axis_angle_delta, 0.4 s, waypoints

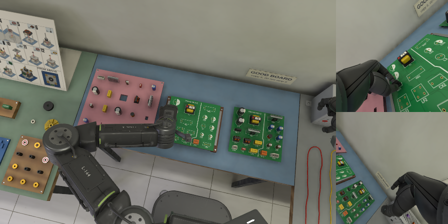R 439 -200 356, 0 0 -100, 97 26 0, 29, tips 13 10 104, 12 68 105, 6 37 63, -8 34 56, -18 32 50. L 452 196 44, 8 0 -100, -99 -8 -8, 0, tips 13 -32 104, 14 -46 105, 5 -38 53, -9 -36 47, -18 -35 43. Base. Camera 152 145 1009, 31 7 -95, 22 -98 0

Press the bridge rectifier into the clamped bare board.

right position: 0.0 0.0 0.0; gripper: 3.0; thumb: 0.0 0.0 0.0; index: 0.0 0.0 0.0; middle: 0.0 0.0 0.0; ring: 0.0 0.0 -0.1; little: 0.0 0.0 0.0
left position: 0.0 0.0 -0.8; thumb: 0.3 -2.2 -1.0; index: 0.4 2.1 -1.1; middle: 0.0 0.0 0.0; ring: 0.0 0.0 0.1; little: 0.0 0.0 0.1
base: 0.0 0.0 0.0
